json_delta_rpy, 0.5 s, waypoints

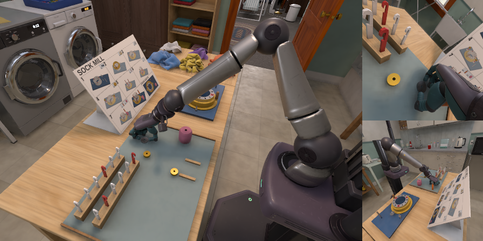R 618 74 7, 0 0 -100, 93 36 0, 20, tips 17 22 106, 17 70 108, 6 43 74, -10 40 66, -21 39 59. Base. Camera 286 516 624, 28 -69 -67, -90 -43 7

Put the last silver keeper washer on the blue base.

{"arm": {"position": {"x": -0.3, "y": -0.6, "z": -0.7}, "rotation": {"roll": 0.0, "pitch": 0.0, "yaw": -0.2}, "grip": 0.19, "thumb": {"thumb_x": -0.1, "thumb_y": -3.3, "thumb_z": 0.4}, "index": {"index_x": 0.9, "index_y": -9.5, "index_z": 0.1}, "middle": {"middle_x": 0.0, "middle_y": 0.0, "middle_z": -0.9}, "ring": {"ring_x": -0.1, "ring_y": -1.2, "ring_z": -1.7}, "little": {"little_x": -0.5, "little_y": 0.0, "little_z": -0.6}}, "base": {"forward": -0.6, "left": -1.1, "turn_left": 0.0}}
